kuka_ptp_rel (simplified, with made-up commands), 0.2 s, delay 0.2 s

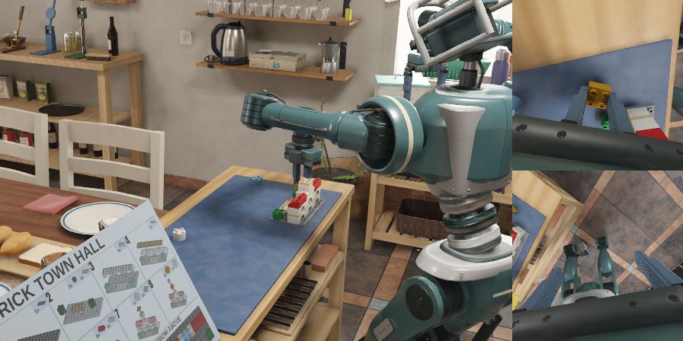R joints 131 43 -94 116 -52 98 -104, 323 -141 317, 0 0 -100, 0 -100 0, 110. L joints 94 37 -108 97 -88 74 -16, 474 163 35, -1 0 -100, -96 -26 1, 30. Torso joints 380. Base. Camera -1013 1104 722, 83 -44 -35, -46 -89 2

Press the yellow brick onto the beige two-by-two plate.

L: PTP_REL {A1 3.69, A2 4.22, A3 1.44, A4 5.96, A5 1.90, A6 3.24, A7 5.02}
L: GRIP(0.0)
